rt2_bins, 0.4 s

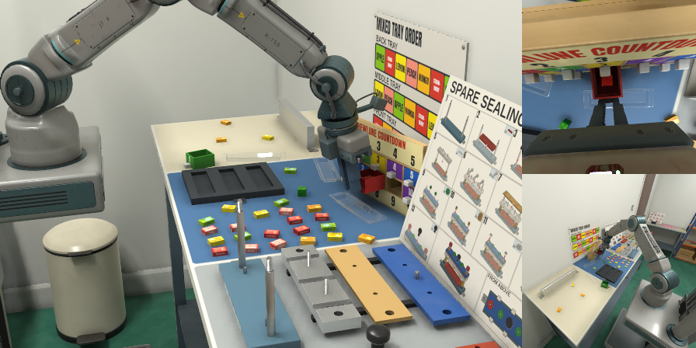R 649 -278 49, 21 5 -98, 26 -97 1, 13. Base. Camera 205 -1472 558, 20 91 -36, 97 -22 -3

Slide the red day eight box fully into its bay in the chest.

0 142 132 128 128 128 128 240 128 128 128
